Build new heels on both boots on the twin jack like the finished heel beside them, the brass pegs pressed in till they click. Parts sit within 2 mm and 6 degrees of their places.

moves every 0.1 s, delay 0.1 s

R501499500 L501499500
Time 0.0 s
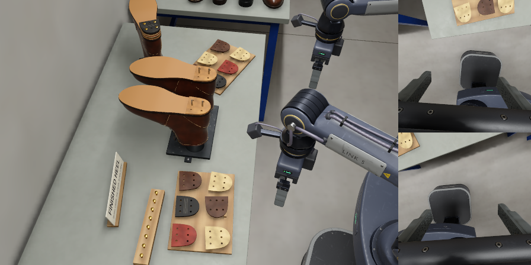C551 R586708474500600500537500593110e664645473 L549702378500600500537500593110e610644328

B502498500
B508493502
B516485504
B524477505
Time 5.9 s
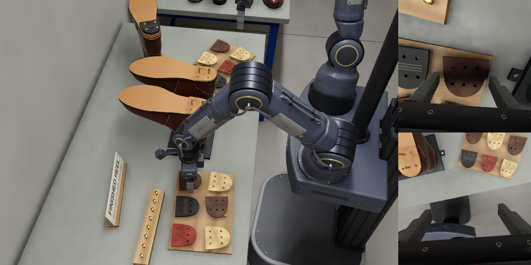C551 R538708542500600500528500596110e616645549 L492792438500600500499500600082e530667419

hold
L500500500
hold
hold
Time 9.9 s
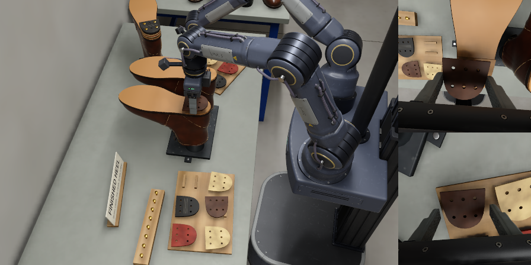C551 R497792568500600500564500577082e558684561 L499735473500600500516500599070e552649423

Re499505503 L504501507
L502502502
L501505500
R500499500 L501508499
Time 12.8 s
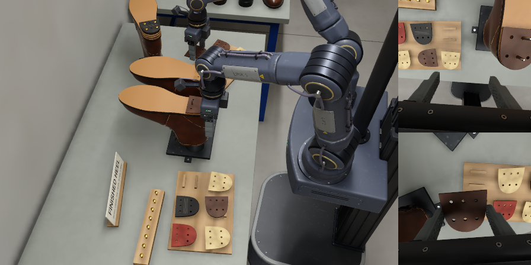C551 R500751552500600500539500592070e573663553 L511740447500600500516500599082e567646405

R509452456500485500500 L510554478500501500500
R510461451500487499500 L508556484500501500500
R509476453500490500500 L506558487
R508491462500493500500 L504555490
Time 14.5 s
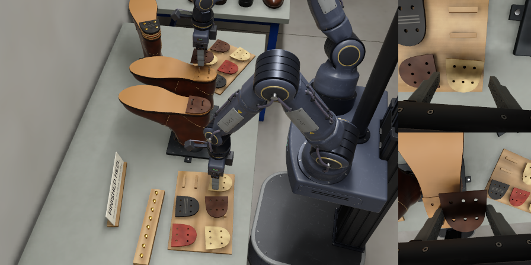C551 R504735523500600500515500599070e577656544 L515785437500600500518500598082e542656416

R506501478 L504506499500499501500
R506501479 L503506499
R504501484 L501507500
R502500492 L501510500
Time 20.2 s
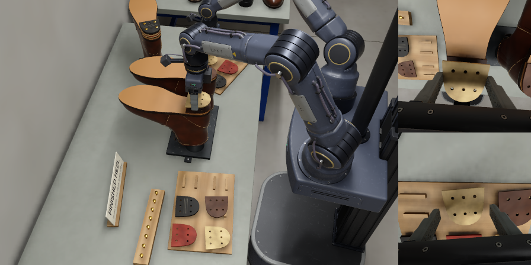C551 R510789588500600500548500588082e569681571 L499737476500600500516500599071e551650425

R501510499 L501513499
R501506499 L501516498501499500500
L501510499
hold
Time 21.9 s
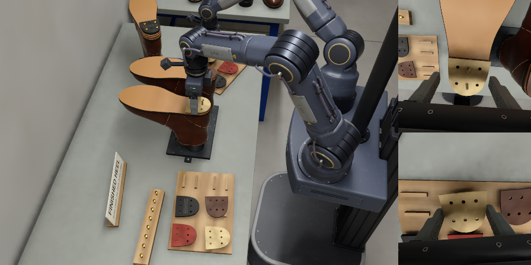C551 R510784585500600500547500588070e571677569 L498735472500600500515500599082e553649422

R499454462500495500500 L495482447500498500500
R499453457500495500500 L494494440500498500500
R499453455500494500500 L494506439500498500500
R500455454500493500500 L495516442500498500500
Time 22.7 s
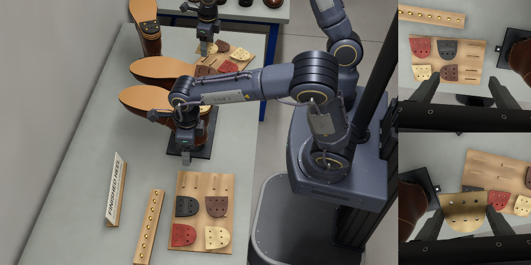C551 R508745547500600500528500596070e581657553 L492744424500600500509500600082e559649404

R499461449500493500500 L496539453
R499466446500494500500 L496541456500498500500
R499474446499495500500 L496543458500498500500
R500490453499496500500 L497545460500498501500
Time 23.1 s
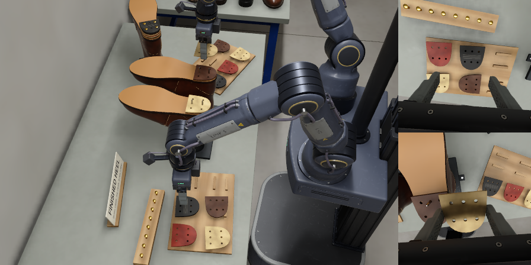C551 R507730523500600500519500598070e581654544 L489763404501600501506499600082e549654401

R500506465500497500500 L497545464499498501500
R501512479500498500500 L498541472
R501511491 L499533482500499501500
R501506497499499500500 L500523490500499501500
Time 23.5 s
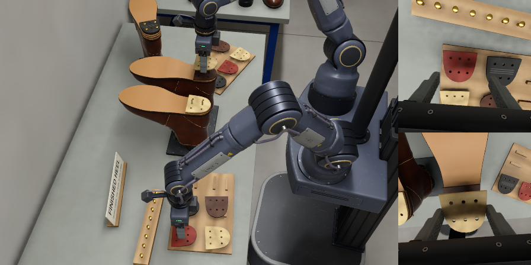C551 R506734513500600500516500599070e577655541 L487781391500600500504500600082e539663397

R502502500 L501515495
L501506499
L501501501
R501499501
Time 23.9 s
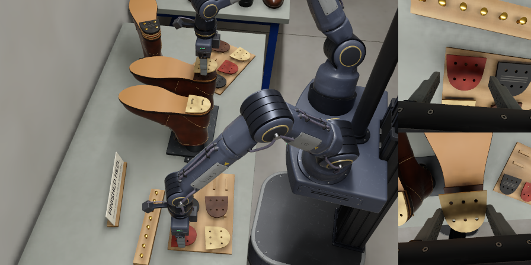C551 R506734512500600499515500599070e577655541 L487785390500600500503500600082e537666396

hold
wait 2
R501500501 L501498501
L501498502
hold
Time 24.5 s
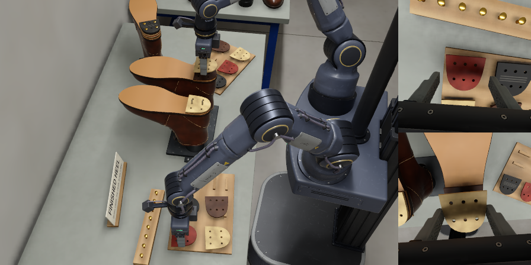C551 R506734513500600500515500599070e577655541 L487785390500600500503500600082e537666396

hold
R502499501
hold
R501501501 L502503500
R500505501501500501500 L503509499
R500509501 L503514499
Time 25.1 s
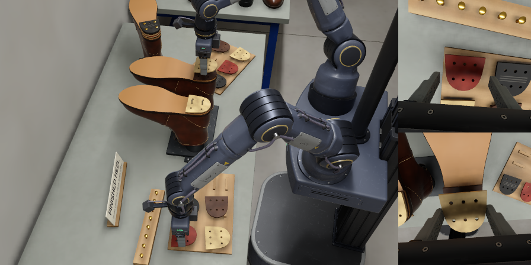C551 R506735513500600500516500599070e576655541 L488787390500600500503500600082e536667396

R501509500 L502514500
R501511501 L501511500
R501515501 L501508500
R501514501 L501504500
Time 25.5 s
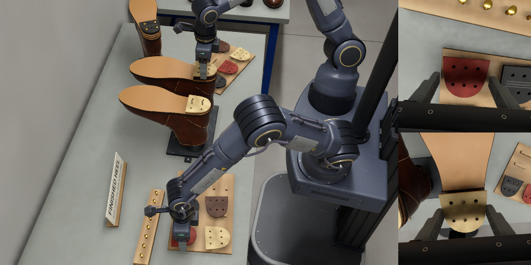C551 R506741513500600500515500599070e575656541 L488793390500600500503500600082e533670396

L501501501
R501503501500501500500
hold
hold
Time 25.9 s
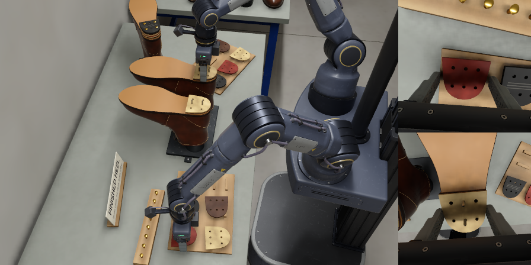C551 R506742513499600499516501599070e575656541 L488793390500600500503500600082e533670396

R501503501501500500512 L501499500500500500481
hold
hold
hold
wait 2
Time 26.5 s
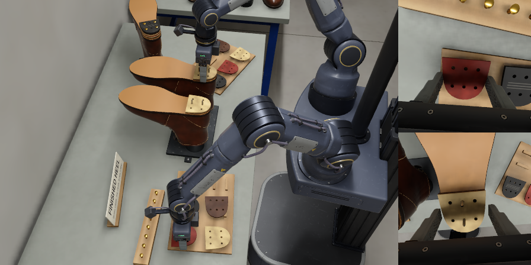C551 R506743513499600500516501599082e574657541 L488793390500600500503500600070e533670395

R502495500 L501496500
R502490501 L501491501500500500490
R503483504500501500500 L501483504
R505475511500502500500 L502474510500501500500
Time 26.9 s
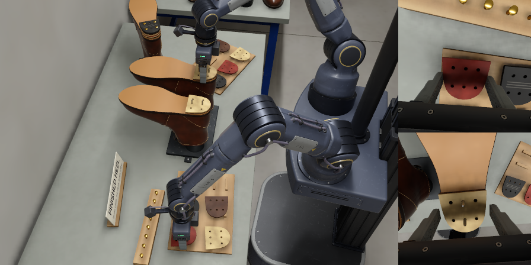C551 R506740513500600500516500599082e576656541 L488791390500600500503500600070e535668396

R510474524500503500500 L503464520
R516479541500505500500 L504456531500501500500
R520492553500506500500 L505454538500502500500
R521508555500507500500 L506454541500502499500
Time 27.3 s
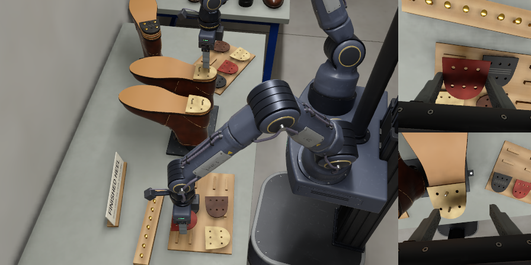C551 R511731526499600500522500598082e586652546 L489775400500600500505500600070e545657401

R521522552500508500500 L506456542500502499500
R519530548500508500500 L506457544500502500500
R518537545500508500500 L506458545500502500500
R516541541501508500500 L506460546500502500500
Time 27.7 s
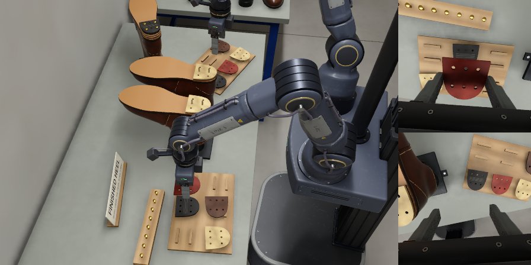C551 R520741547500600500533500594082e592652553 L492755418500600500508500600070e555650405

R515544538501508500500 L505463547500502500500
R514545535500508500500 L505466548500503500500
R514549533500507500500e487516519 L506468552
R513551531500507500500 L507471554501502499500
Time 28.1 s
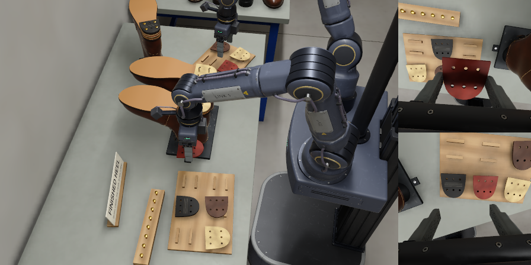C551 R527761564500600500544500590082e589657559 L495740439500600499512501599070e559647410

R511547526500506500500 L507477555501502499500
R507539519501504500500 L507484557500502500500e489503519
R505529511501503501500 L507492552500502500500
R503519505 L506500542
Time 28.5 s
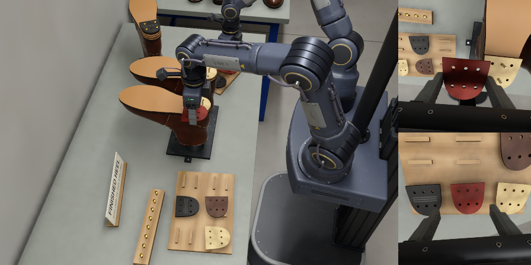C551 R531781574500600500551500586082e582665565 L498731464500600499514501599070e556648418

R501510501500501500500 L505506530501501500500
L503510518
L501508508
L501503502
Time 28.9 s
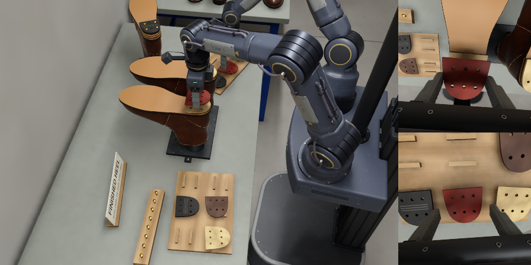C551 R531785575500600500552500585082e581666566 L500734476501600500516500599070e553649424

R501499499
R501499499
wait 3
R500499498 L501500498
hold
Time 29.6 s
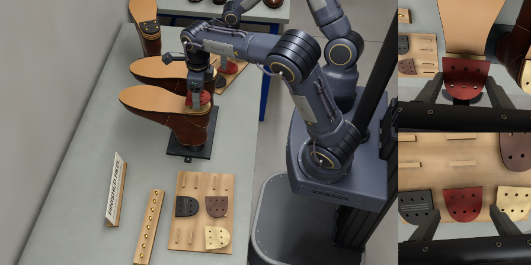C551 R531785574500600500552500585082e581666566 L500734476501600500516500599070e553649424

L500500498
hold
L501499499
R501500499 L502500499
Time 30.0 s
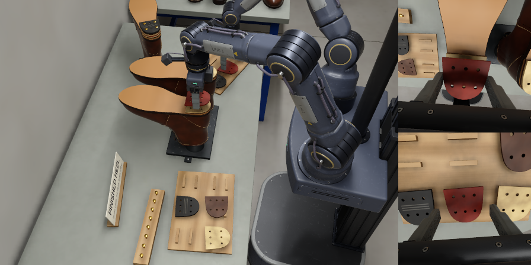C551 R531785574500600500552500585082e581666566 L500734475501600500515500599070e553649423

R501505499 L502503500500500501500
R502512499 L502506500
R502515500 L501508499
R501514500 L500509499
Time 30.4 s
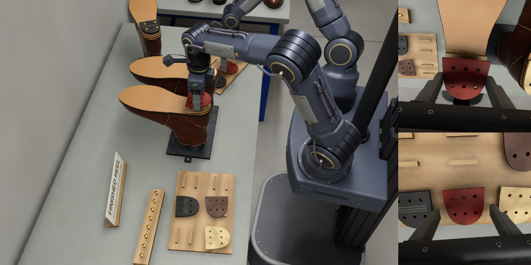C551 R531789574500600500552500585082e578668567 L500737476500600500515500599070e552650424

R501510499 L501512499
R500506499 L501513499
L501507499
hold
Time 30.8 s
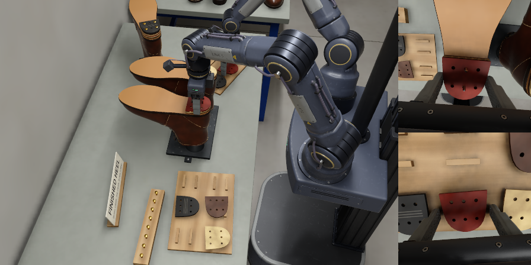C551 R531793574500600500552500585082e576670567 L500741476500600500516500599070e551650425

L501502499
hold
R501499500500500500481 L501503499500500500512
hold
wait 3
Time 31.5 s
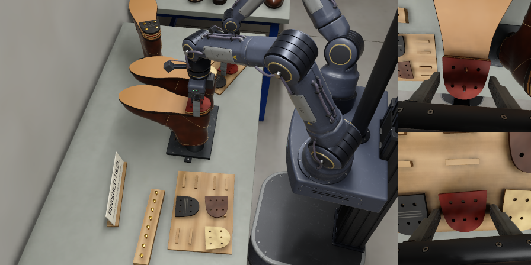C551 R531793574500600500552500585078e577670567 L500742476500600500516500599082e551650425

R501499499
R501498499 L501497499
R501494499 L501493499
R500488498500500500490 L501488498
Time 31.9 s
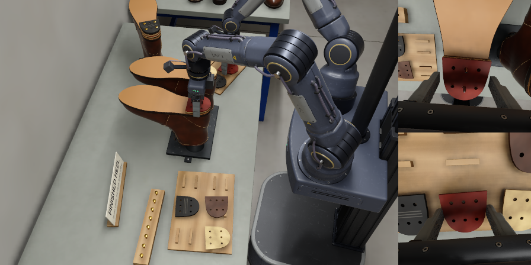C551 R531792574500600500552500585070e577670567 L500741475500600500515500599082e551650424

R499479495500499500500 L502481491
R497470490500497501500 L504476480500499500500
R494459480500496500500 L507480462500498500500
R491451473500495500500 L510489447500498500500
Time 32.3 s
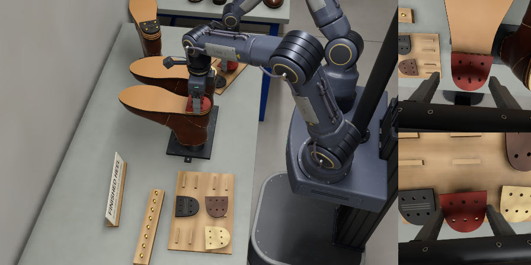C551 R530782571499600500550500587070e583663563 L501733470499600500515500599082e557647417

R489449469500493500500 L510502441500497500500
R488449468500492500500 L510512442500497500500
R488450467500492500500 L510521443500497500500
R488452467500492500500 L510525447500497500500
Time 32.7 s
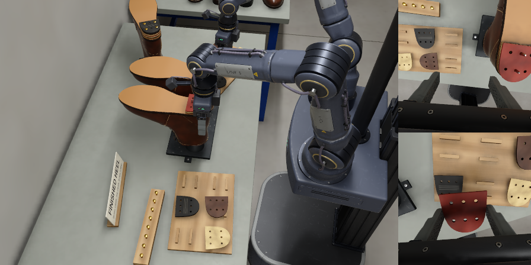C551 R525760558499600500540500591070e589655556 L505735444499600500511500599082e567646405

R488452465500492500500 L509528448499497500500
R487453463500492500500 L509532448499497500500
R486458460499492499500 L509534451500497500500
R484464456499492499500 L509536453500497500500
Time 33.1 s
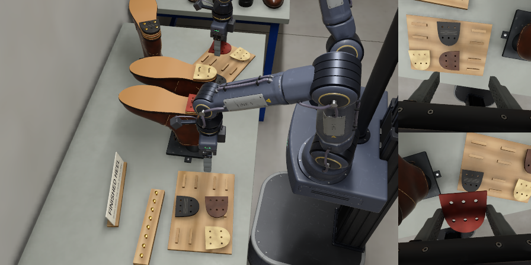C551 R518739543499600500529500596070e591651550 L508749422500600500506500600082e569646400

R482477450500492500500 L508538454499497500500
R481490448500493501500 L508539456499497500500
R484500455500495500500 L508542459500497500500
R488506465500497500500e479508489 L507543462
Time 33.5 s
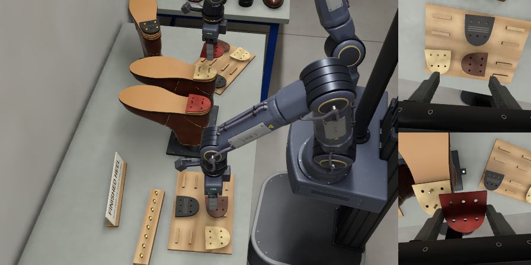C551 R510731521500600500518500598070e581653543 L510766402500600500502500600082e561649398

R493508478500498501500 L506539469499498500500
R496507488 L505532478
R499503496499499500500 L503522489500499501500
R501500499 L502514496
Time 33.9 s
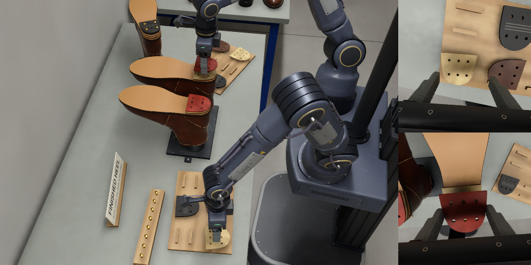C551 R506734513500600500516500599070e577655541 L512782389500600500499500600082e550656395

L501506499
hold
L500499501
hold
hold
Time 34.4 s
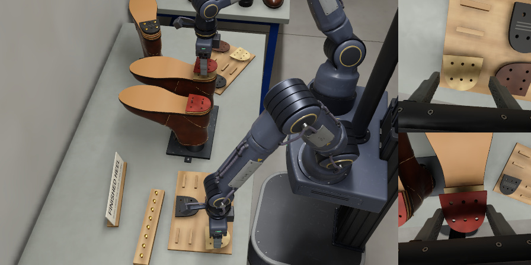C551 R506734512500600500515500599070e577655541 L512785389500600500499500600082e549657395

hold
R501500502 L501499501
L501499502
hold
R502499501
hold
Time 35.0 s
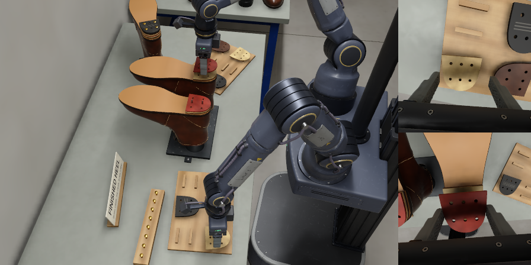C551 R506734513500600500515500599070e577655541 L512785389500600500499500600082e549657395

hold
R500503500 L502501498
R500506500 L503503497
R500508501 L503504496
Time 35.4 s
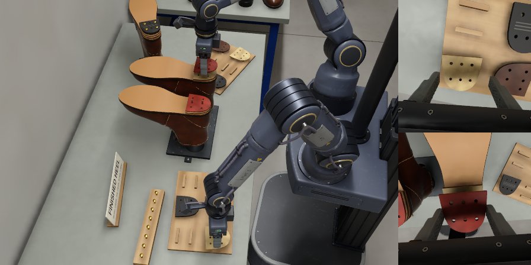C551 R506735513500600500515500599070e576655541 L512786389500600500499500600082e548658394

R501509501 L503504497
R501512500 L502504498499500500500
R501513501 L501505500
R502507501 L501508501
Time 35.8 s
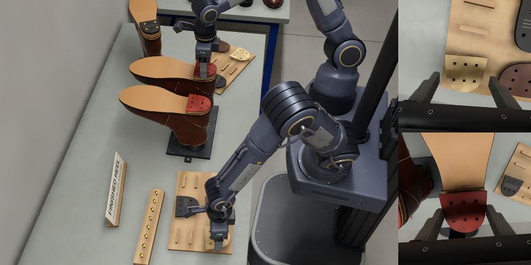C551 R506740513500600500515500599070e575656541 L513788387500600500499500600082e546659394

L501511500
L501510500
L501506500
L501502501
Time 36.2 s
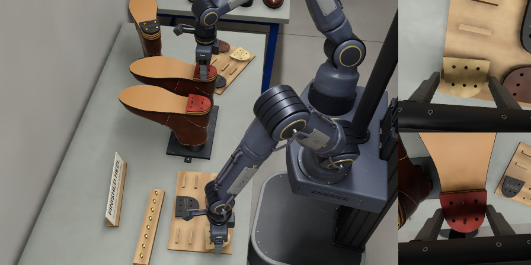C551 R506741513500600500515500599070e575656541 L513792387500600499499501600082e543662394

hold
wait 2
R501502501500500500512 L501499500500500500481
hold
hold
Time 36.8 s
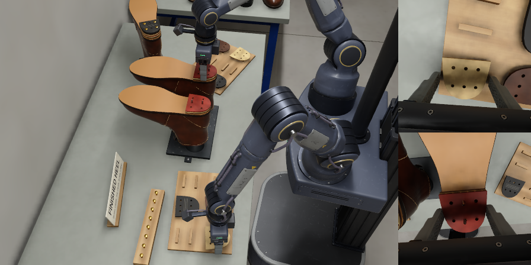C551 R506741513499600500515500599070e575656541 L513793387500600500499500600082e543662394

hold
hold
R502498500
R502495500 L501496501
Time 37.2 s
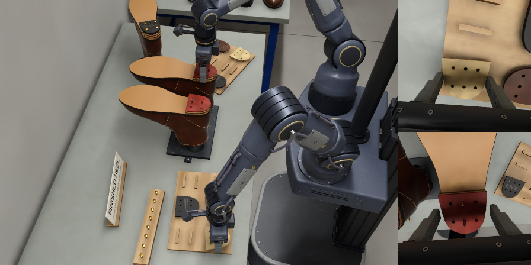C551 R506742513500600500515500599082e575656541 L513793387500600500499500600070e543662394

R501491500 L501491501
R503484505500501500500 L500483504500500500490
R507477513500502500500 L499474510
R514478528500504500500 L498465520500501500500
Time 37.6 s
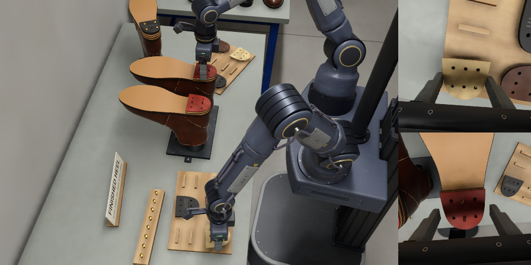C551 R507737514500600500516500599082e578655542 L513788389500600500499500600070e548657395

R521484544500506500500 L496457532500502500500
R525495554500507500500 L495454539500503500500
R525507556500508500500 L494455542500503500500
R525516554500509500500 L493456543500503500500
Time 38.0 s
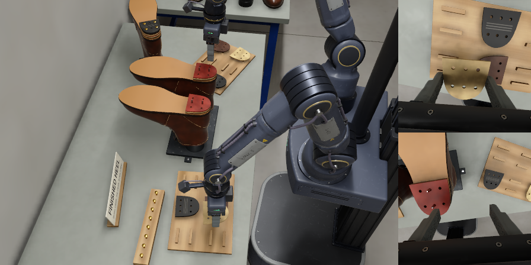C551 R516732533499600500525500597082e591651549 L511769403500600499502501600070e561648400

R524522552500510500500 L492457544500503500500
R524527550500510500500 L493459545501503499500
R523530549501510500500 L493461546501503499500
R522532548501510500500 L492464548500503500500
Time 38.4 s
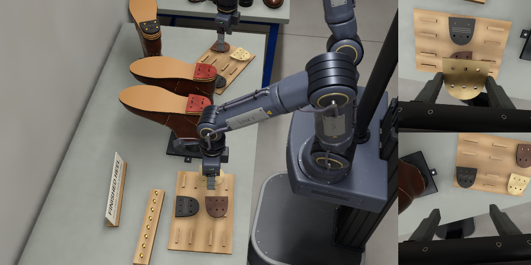C551 R527743556500600500539500592082e598651554 L508751422500600499506501600070e568646402

R521534546500510500500 L492466549500503500500
R521538544500509500500 L491469552501503500500
R520539543500509500500 L491473554501503500500
R520541541501509500500 L491478556500503500500
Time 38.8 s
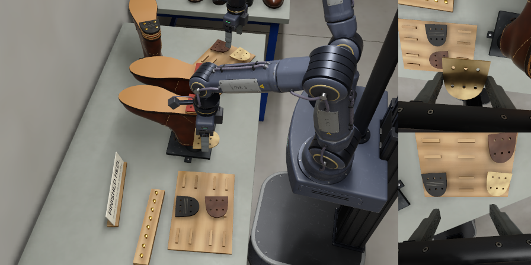C551 R536759575500600500552500585082e597654560 L505736445500600499511500599070e565645408

R519544540501509500500 L491483558500503500500
R516541533500507500500 L492492552
R512535524500505500500 L493501543501502501500
R508527514501503500500 L495507530
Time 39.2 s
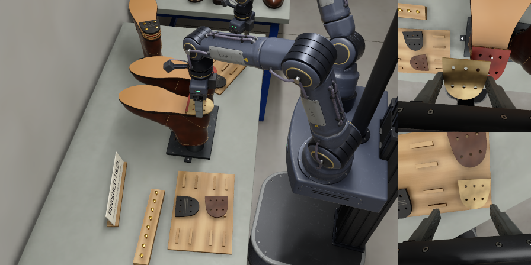C551 R544777591500600499562500578082e592662569 L501731469500600499514501599070e556648421

R505519507501502500500 L498509517
R502510502e497507507 L499507507
L500503501
hold
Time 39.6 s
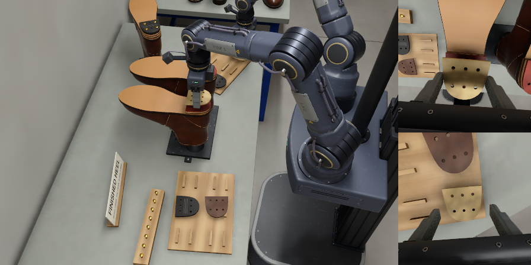C551 R546785595500600500564500577082e590665572 L500734476500600500516500599070e554649425

hold
R500499499
hold
R500499498 L500500497
hold
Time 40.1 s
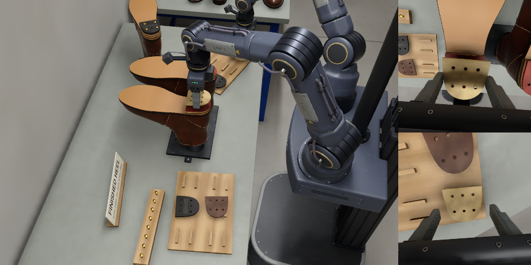C551 R545785594500600500564500577082e590665572 L500734476500600500516500599070e554649425

R500499498
hold
hold
R501506499 L501503499500501500500
R500513499 L502507499
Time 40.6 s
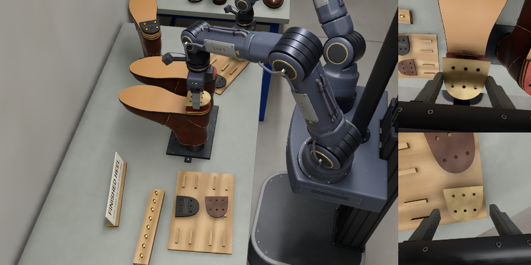C551 R545785594500600500564500577082e589666572 L500735475500600500516500599070e554649425

R500515500 L501509500500501499500
R501513500 L500508500
R501510499 L501509499
R501506499 L501509499
